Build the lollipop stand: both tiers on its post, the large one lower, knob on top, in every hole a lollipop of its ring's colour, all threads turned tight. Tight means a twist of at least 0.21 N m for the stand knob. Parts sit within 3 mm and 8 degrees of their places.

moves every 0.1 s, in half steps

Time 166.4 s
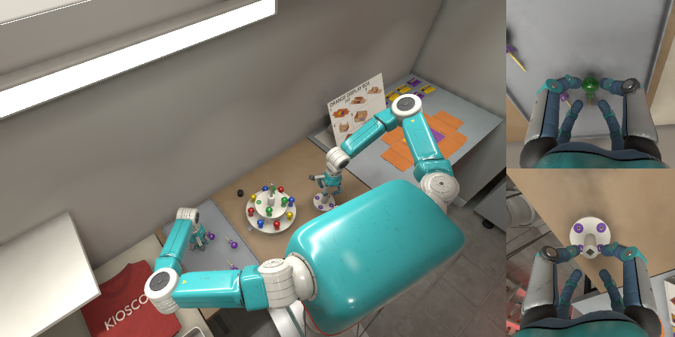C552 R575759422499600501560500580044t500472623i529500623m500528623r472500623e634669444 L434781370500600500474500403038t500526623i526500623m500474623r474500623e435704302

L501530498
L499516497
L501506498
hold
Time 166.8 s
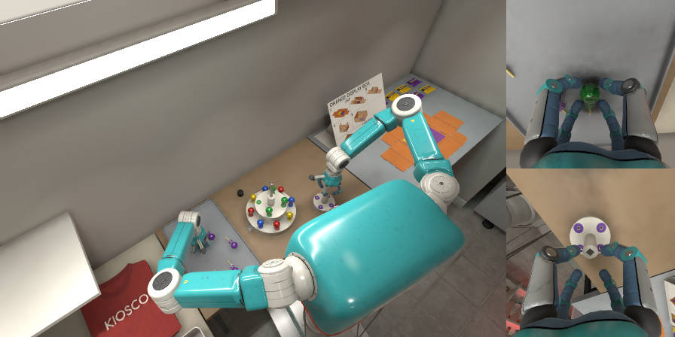C552 R575759422499600501560500580044t500472623i529500623m500528623r472500623e634669444 L434786370500600500475500403038t500526623i526500623m500474623r474500623e436707302

L500498500
hold
hold
R501512498 Lt500496500i496500500m500503500r504500500
R501528498 Lt500495500i495500500m500504500r505500500
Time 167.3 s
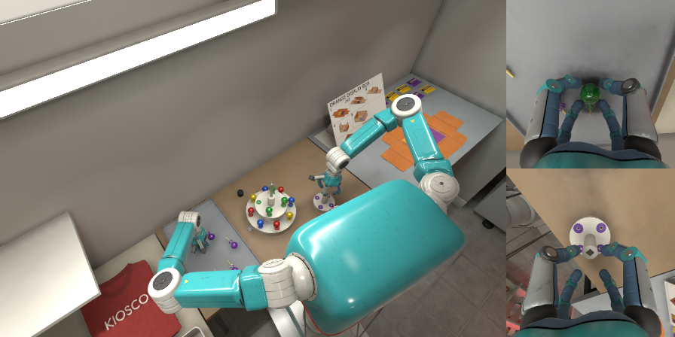C552 R575760422499600501560500580044t500472623i529500623m500528623r472500623e633670444 L434786370500600500475500403037t500525623i526500623m500474623r475500623e436707302

R501542498 Li495500500
R498546499 Lt500495500i495500500m500504500r505500500
R499538497499500502500e487526501 Lt500495500i495500500m500504500r505500500
R501526498 Lt500495500i495500500m500504500r505500500
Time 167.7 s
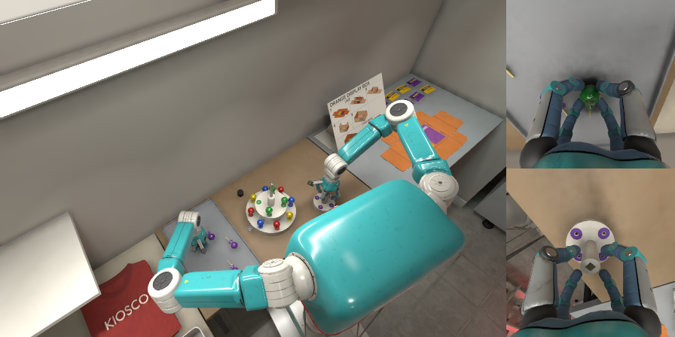C552 R574769422499600500560500580044t500472623i529500623m500528623r472500623e631677444 L434786371500600500475500403028t500520623i521500623m500478623r479500623e436707302

R501514498 Lt500499499i498500499m500501500r501500499
R501506498 Lt500494497i491500496m500508497r509500496
Lt500489495i483500492m500515493r516500492
L501496498t500486493i479500489m500520490r520500489
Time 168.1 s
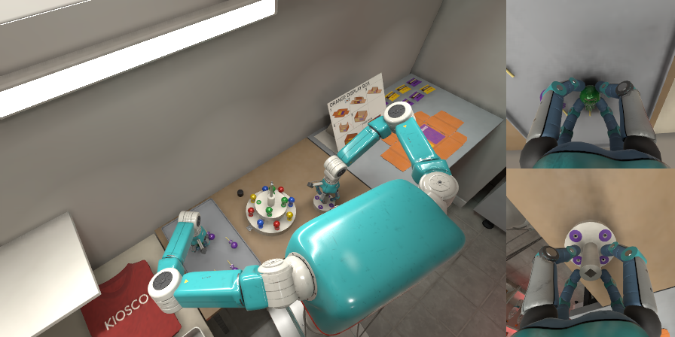C552 R575772422499600500560501580044t500472623i529500623m500528623r472500623e631678444 L434786371500600500475500403025t500518623i520500623m500480623r481500623e436707303

L501490498497498498500m500519490r519500490
L502482501496494492500
L506470506493490486500
L514456512487484479500m500518491
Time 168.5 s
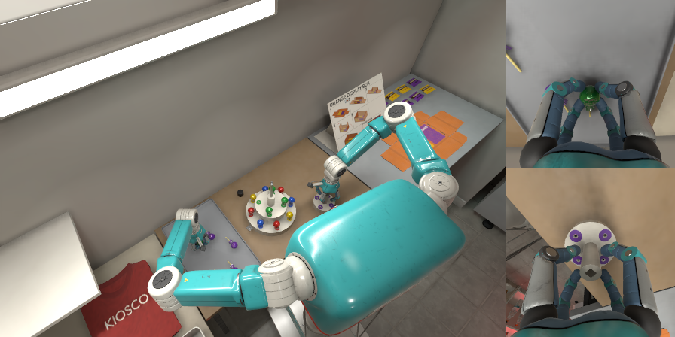C552 R575772422499600500560501580044t500472623i529500623m500528623r472500623e631678444 L435782371506600497479498402024t500518623i519500623m500480622r482500623e436706304

L534442525482478469500
L552432540480472462500
L567432550478472461500
L576438556478472461500
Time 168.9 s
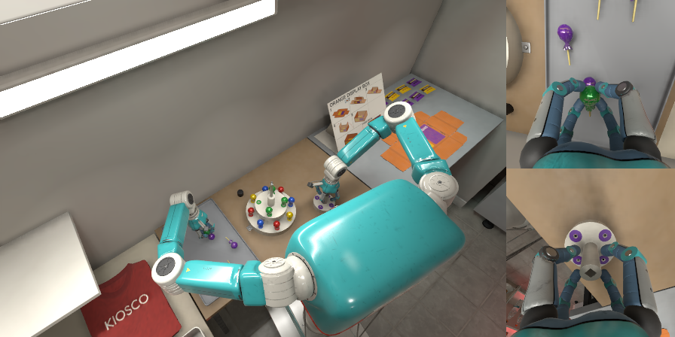C552 R575772422499600500560501580044t500472623i529500623m500528623r472500623e631678444 L446769379533593486496487401024t500518623i519500623m500480622r482500623e437706316

L582446558480472462500
L586450558481474463500e522510563
L589456558481476463500e525510563
L591462559480476462500
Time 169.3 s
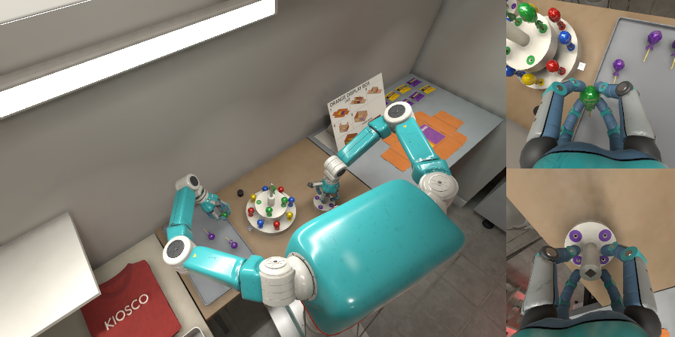C552 R575772422499600500560501580044t500472623i529500623m500528623r472500623e631678444 L465758392561578482509471405024t500518623i519500623m500480622r482500623e442708330

L593466558479476464500
L593470555477476463500
L591478552476474460500
L585484545475472459500
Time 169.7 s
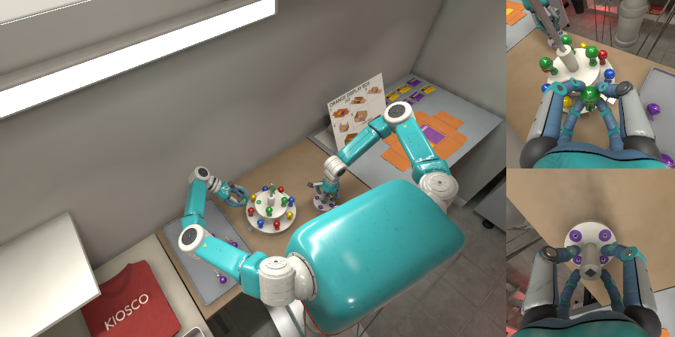C552 R575772422499600500560501580044t500472623i529500623m500528623r472500623e631678444 L485752405583553484515451414024t500518623i519500623m500480622r482500623e451714342

L567494533475474462500
L548500522479478467500
L530504513485482473500
L517506504489486481500
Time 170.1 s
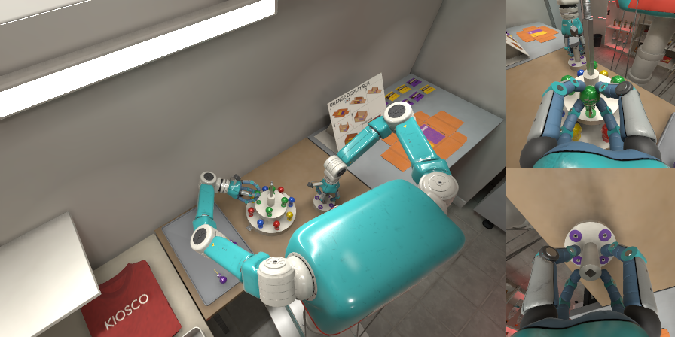C552 R575772422499600500560501580044t500472623i529500623m500528623r472500623e631678445 L496751411595530492514436425024t500518623i519500623m500480622r482500623e457722345

L507504500493490488500
L503502499496494492500
L501500498
hold
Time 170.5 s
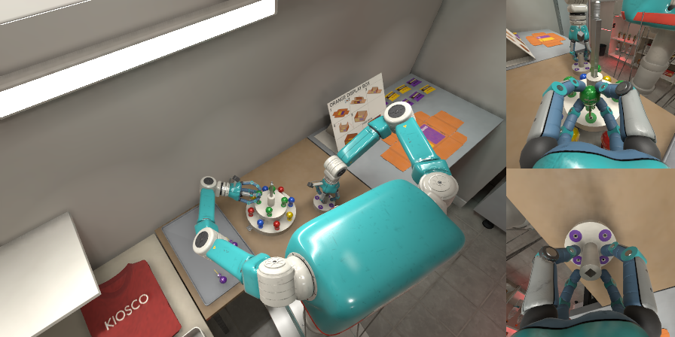C552 R575772422499600500560501580044t500472623i529500623m500528623r472500623e631678445 L498752411598521497513430429024t500518623i519500623m500480622r482500623e458725344

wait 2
L499498497
L501502496
L501506496
L501506498
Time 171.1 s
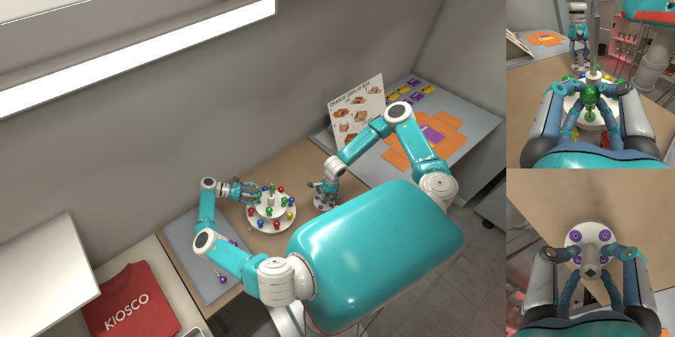C552 R575772422499600500560501580044t500472623i529500623m500528623r472500623e631678445 L498753411598521497513431429024t500518623i519500623m500480622r482500623e459725343

L501508498
L501508498
L501508498
L501508498
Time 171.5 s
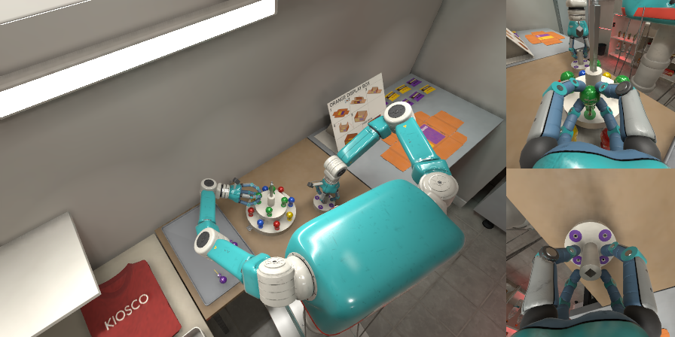C552 R575772422499600500560501580044t500472623i529500623m500528623r472500623e631678444 L498755411598521497513431429024t500518623i519500623m500480622r482500623e459726344

L501508498
L501508498
L501508498
L501508498
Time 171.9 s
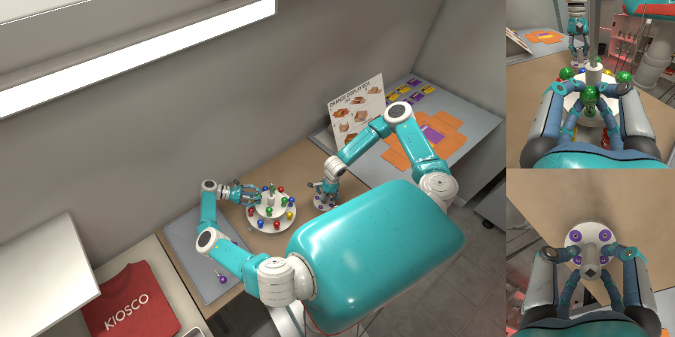C552 R575772422499600500560501580044t500472623i529500623m500528623r472500623e631678444 L498758411598521497513431429024t500518623i519500623m500480622r482500623e461726345

L501506498
hold
L501500498
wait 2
Rt500504500i496500500m500496500r504500500 L499498497t500491496i485500493m500514494r514500494
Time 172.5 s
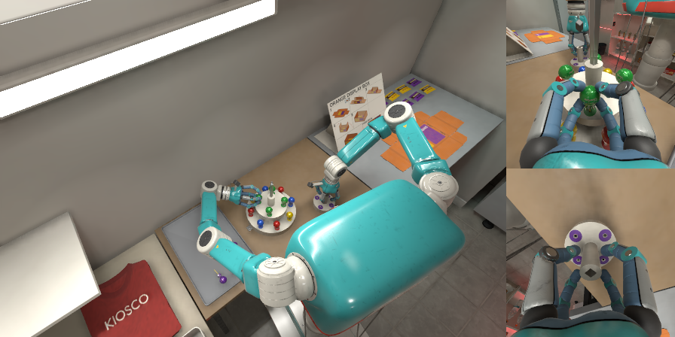C552 R575772422499600500560501580044t500472623i529500623m500528623r472500623e631678445 L498759411598521497513431429024t500518623i519500623m500480622r482500622e461727345

Rt500505500i495500500m500495500 Lt500497499i495500498m500505498r505500498
Rt500505500r505500500 L497498498t500501500i501500500m500499500r499500500
Rt500505500i495500500m500495500r505500500 L496496499502502504500t500502500i502500500m500498500r498500500
Rt500505500i495500500m500495500r505500500 L491494499504504508500t500503500i503500500m500497500r497500500
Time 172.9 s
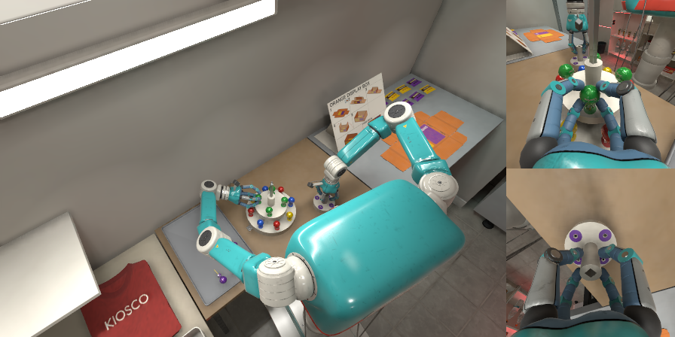C552 R575772422499600500560501580032t500478623i523500623m500523623r477500623e631678444 L497759411597523496513432428028t500520623i521500623m500478623r480500623e461726345

Rt500505500i495500500m500495500r505500500 L488492497505506513500t500504500i504500500m500496500r496500500
Rt500505500i495500500m500495500r505500500 L484490492509510518500t500505500i504500500m500496500r496500500e479474498
Rt500503500i495500500m500495500r505500500 L480490487512512522500m500498500r496500500
Rt500499500i495500500m500499500r501500500 L476492482512514525500m500499500
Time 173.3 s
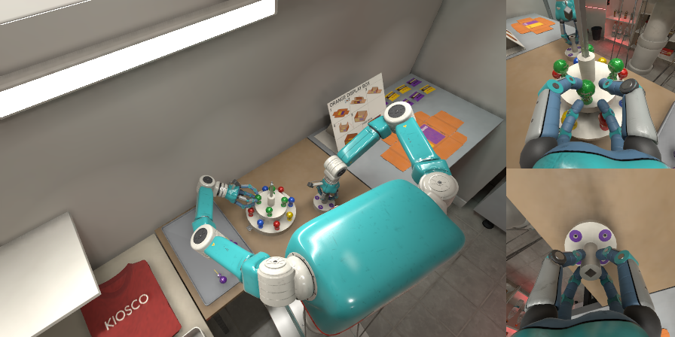C552 R575772422499600500560501580025t500481624i519500624m500520624r480500624e631678444 L493758409592537491517439423037t500525623i525500623m500475623r476500623e457722345

Rt500505497i494500497m500494497r506500497 L475494476513514528500
R500494500t500511495i486500493m500485493r514500493 L474496468513514531500
R501486498500502500500t500517492i479500488m500478488r522500488 L473500458515516532500
R498470499i478500487m500477487r523500487 L469504443517520536500
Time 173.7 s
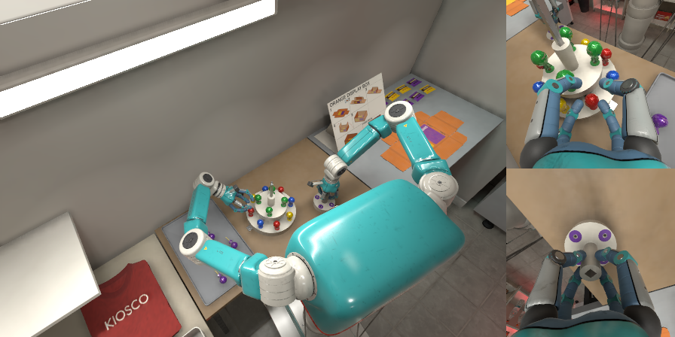C552 R575771422499600500561501580023t500482623i518500623m500518623r481500623e631677444 L487758403581556486520450416037t500525623i526500623m500475623r475500623e450717338

R495452497500502500500t500516492i479500488 L467508432520522542500
R485422494499506502500t500515492r522500488 L465510423522524546500
R472398491498508503500 L466512419521524548500
R462390489498506503500e489436488 L470514419521526548500
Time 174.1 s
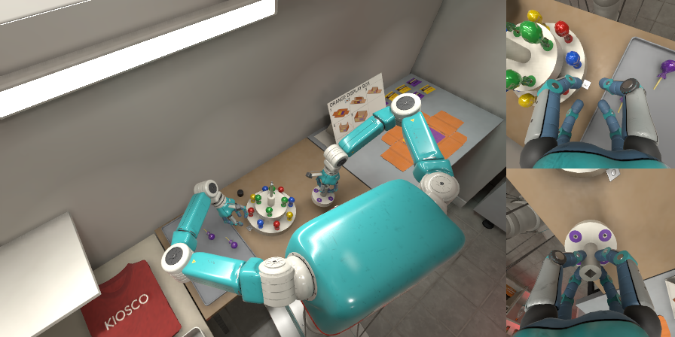C552 R570752421497600499564503577022t500483623i517500623m500518623r482500623e632668444 L478762384550585486518474405037t500526623i526500623m500475623r474500623e440710323

R453392488498506503500e478440485 L473518422521526548500
R444396486498506503500e472446484 L478520432521526548500
R440400486496506502500e463454483 L484522441520524545500
R434404487497508501500e456460483 L489520459518520538500
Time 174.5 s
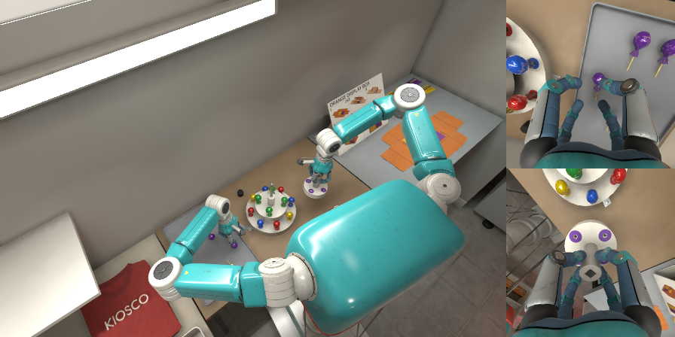C552 R559733418495600497567506574022t500483623i517500623m500518623r482500623e627656440 L473767372519598493507491401037t500526623i526500623m500475623r474500623e435704310

R428408485499508502500e447462479 L494516474513516531500
R422414483500508500500e440464474 L498510489510512521500
R417418483500508500500e431468470 L501506496505508513500
R412426484501508498500e423474465 L501502498503504507500
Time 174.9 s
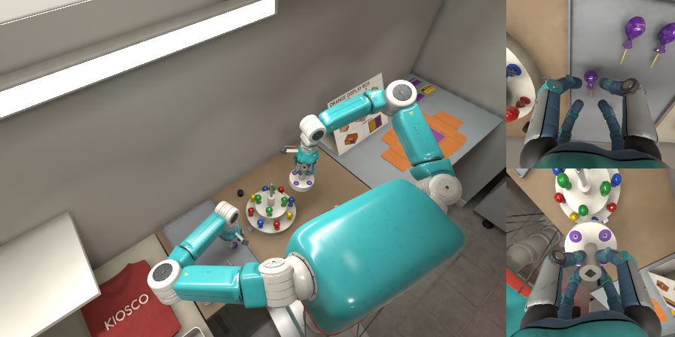C552 R540712414495600497572506569022t500483623i517500623m500518623r482500623e614648435 L471770369501600499498499400037t500526623i526500623m500475623r474500623e435704307

R407434483501510498500e415480457 L501500498501500503500
R399446482504512498500
R397460484505514496500
R415484486504514498500
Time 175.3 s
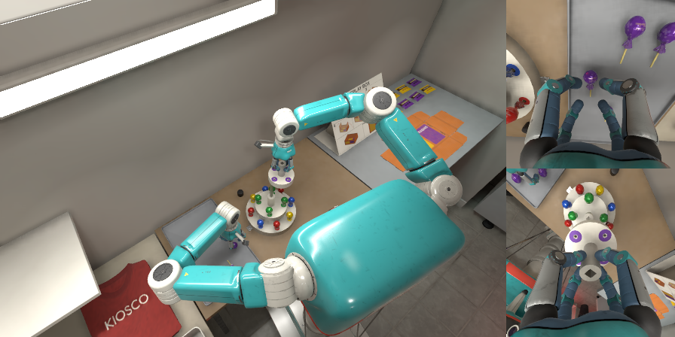C552 R521703411497600499577503564022t500483623i517500623m500518623r482500623e593646423 L471771369500600500498500400037t500526623i526500623m500475623r474500623e435704308

R439504490503512499500
R466514496503508499500
R487512498
R498508499500502500500
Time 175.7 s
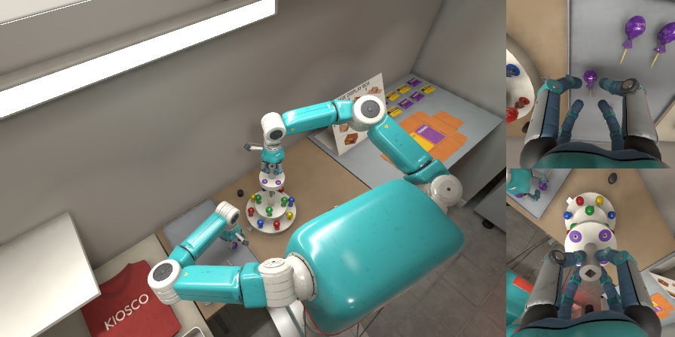C552 R511705410498600500581501559022t500483623i517500623m500518623r482500623e584649418 L471771369500600499498499400037t500526623i526500623m500475623r474500623e435704308

hold
R501498498
hold
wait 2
R501498498500502500500
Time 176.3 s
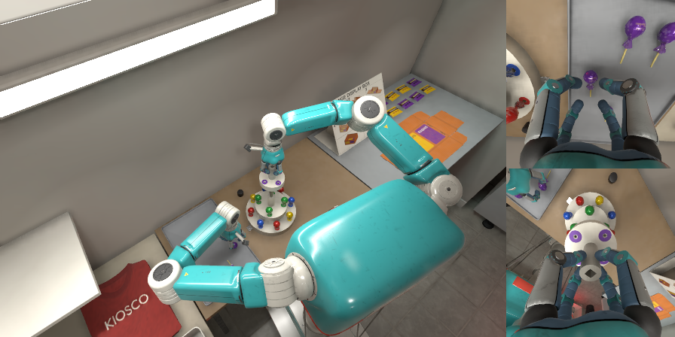C552 R511706410498600500581501558022t500483623i517500623m500518623r482500623e584649418 L471771369500600499498499400037t500526623i526500623m500475623r474500623e435704308

R503500499501504503500
R503502499501504503500
R503504499499502502500
R501508498
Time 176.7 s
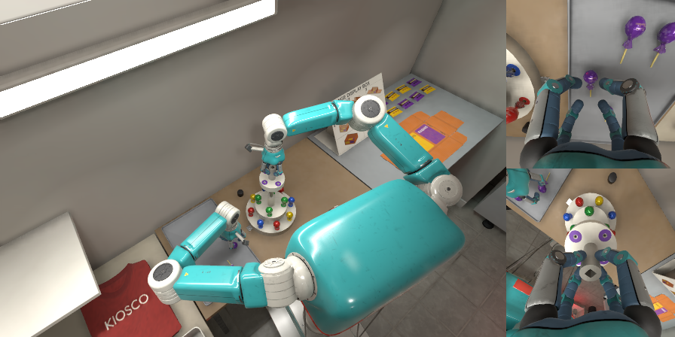C552 R512707410497600499582503556022t500483623i517500623m500518623r482500623e585649419 L471771369500600499498499400037t500526623i526500623m500475623r474500623e435704308

R499508497
R499506497
R501506498
R501508498
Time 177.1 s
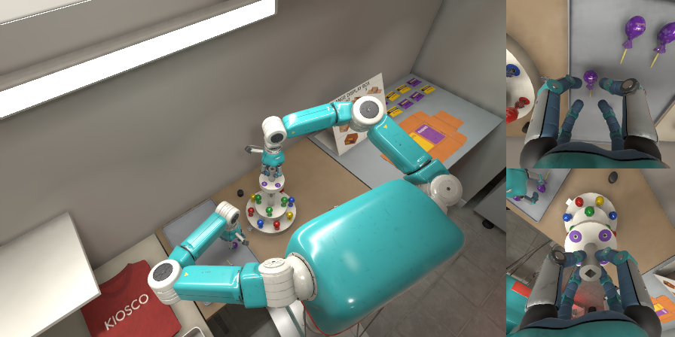C552 R512710410497600499582503557022t500483623i517500623m500518623r482500623e584651419 L471771369500600499498499400037t500526623i526500623m500475623r474500623e435704308

R501508498
R501508498
R501508498m499478488
R501506498
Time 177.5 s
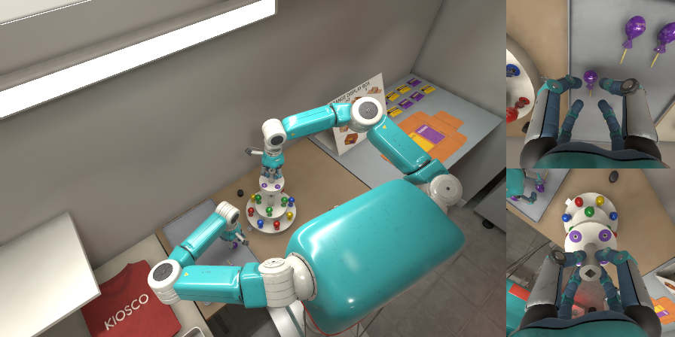C552 R512712410497600499582503556022t500483623i517500623m500518623r482500623e584652420 L471771369500600499498499400037t500526623i526500623m500475623r474500623e435704308

R501502498
hold
Rm499478488
Rm499478488
R501498498t500514493i480500489m499479489r520500489 L501500498
R501506498t500513494i483500491m499482491r518500491 L501514498502502501500
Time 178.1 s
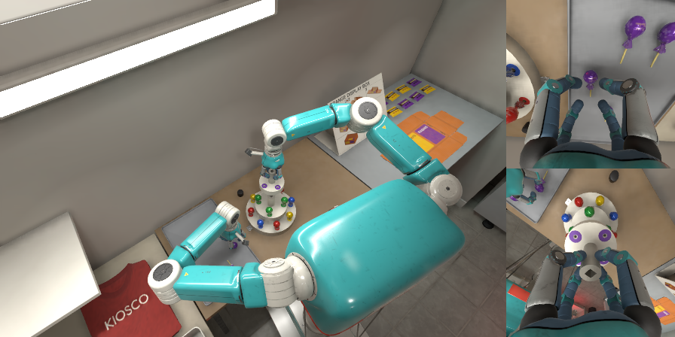C552 R512713410497600499582503556022t500483623i517500623m500518623r482500623e584652420 L471771369500600500498500400037t500526623i526500623m500475623r474500623e435704308

R501518498t500511495i484500492m499483492r517500492 L500532500
R501534498i485500492m498484492r516500492 L500548500
R501546498t500510495i486500493m498485493r515500493 L500554500
R501552498i487500493m498486493 L499544497
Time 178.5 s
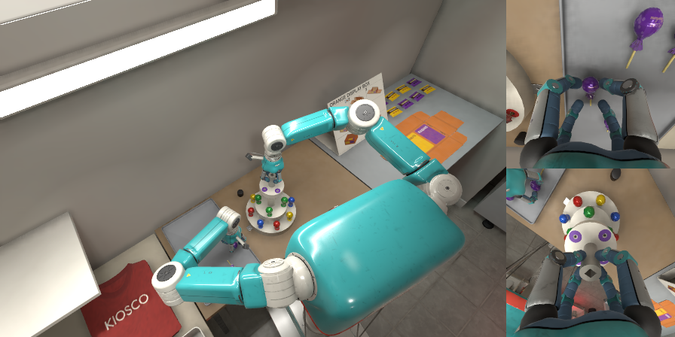C552 R512720410497600499582503557023t500482623i518500623m500518623r482500623e584656421 L471781369500600500497500400037t500526623i526500623m500475623r474500623e437710308

R501550498m498486493r514500493 L501528498
R501542498t500509496i487500494m498486494 L501516498501500503500
R501532498m498487494r513500494 L500506500
R501522498m498487494 L501500498500500500500
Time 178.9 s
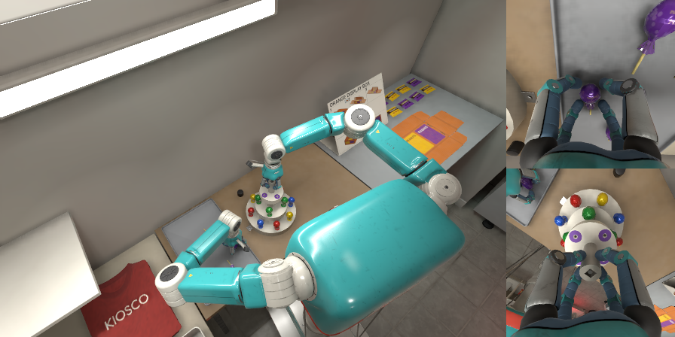C552 R512730410497600499583503556023t500482623i518500623m500518623r482500623e582661422 L471785369499600500497500400037t500526623i526500623m500475623r474500623e438712308

R501512498m498487494
R501506498i488500494m498487494
R501504498m498487494
Rm498487494
